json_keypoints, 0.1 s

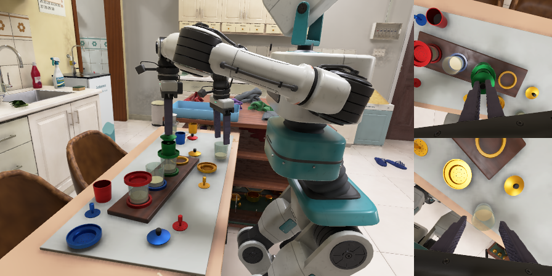R 284 -210 102, -8 -4 -100, 43 -90 0, 74. L 467 -27 180, 0 0 -100, 26 -97 0, 12. Base. Camera 300 789 439, 4 -95 -32, -100 -6 4
{"right": {"points": [293.3, -205.1, 221.3, 264.1, -167.2, 101.7, 304.1, -252.1, 101.9]}, "left": {"points": [466.9, -27.2, 300.0, 471.0, -42.8, 180.0, 462.7, -11.5, 180.0]}, "base": [0.0, 0.0, 0.000]}

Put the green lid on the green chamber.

{"right": {"points": [293.8, -205.2, 218.5, 264.6, -167.4, 98.9, 304.7, -252.2, 99.1]}, "left": {"points": [466.2, -27.5, 298.5, 469.9, -41.4, 178.5, 462.4, -13.3, 178.6]}, "base": [0.1, 0.0, 0.000]}
